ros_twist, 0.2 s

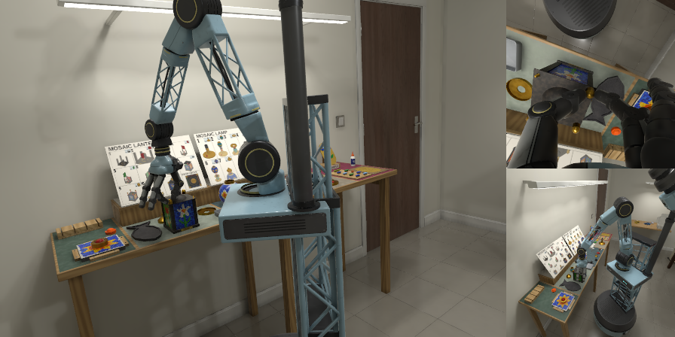R 435 -189 153, 0 0 -100, 61 80 0, 13, tips 0 -20 176, 30 105 171, 0 16 178, -30 104 172. Base. Camera 20 1084 502, 5 -98 -20, -100 -4 -9

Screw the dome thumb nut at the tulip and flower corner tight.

twist: {linear: {x: 0.001, y: -0.003, z: 0.002}, angular: {x: 0.09, y: -0.14, z: -1.85}}
gripper: {position: 0.000}
thumb: {thumb_x: 0.000, thumb_y: 0.000, thumb_z: 0.000}
index: {index_x: 0.000, index_y: 0.000, index_z: 0.000}
middle: {middle_x: 0.000, middle_y: 0.000, middle_z: 0.000}
ring: {ring_x: 0.000, ring_y: 0.000, ring_z: 0.000}
cmd_vel: {linear: {x: 0.000, y: 0.000}, angular: {z: 0.00}}
